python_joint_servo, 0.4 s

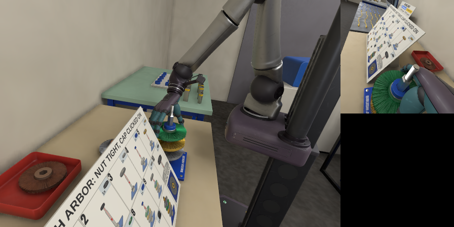R joints -57 29 -38 124 81 57 -108, 313 265 142, -29 9 -95, 25 97 1, 96, tips 15 -14 121, 21 121 115, 4 120 117, -12 116 117, -28 111 97. Torso joints 654. Base. Camera 61 796 478, 40 -82 -41, -87 -48 11
arm.servo_j([-0.997, 0.499, -0.668, 2.172, 1.409, 0.998, -1.893])
arm.gripper.move(0.096)
arm.move_thumb(0.015, -0.014, 0.121)
arm.move_index(0.021, 0.121, 0.115)
arm.move_middle(0.004, 0.120, 0.117)
arm.move_ring(-0.012, 0.116, 0.117)
arm.move_little(-0.028, 0.111, 0.097)
torso.move(0.654)
base.move(0.000, 0.000, 0.000)

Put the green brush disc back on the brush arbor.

arm.servo_j([-1.034, 0.397, -0.706, 2.158, 1.292, 0.996, -1.765])
arm.move_thumb(0.014, -0.028, 0.114)
arm.move_index(0.021, 0.125, 0.111)
arm.move_middle(0.004, 0.125, 0.112)
arm.move_ring(-0.012, 0.126, 0.110)
arm.move_little(-0.029, 0.122, 0.087)
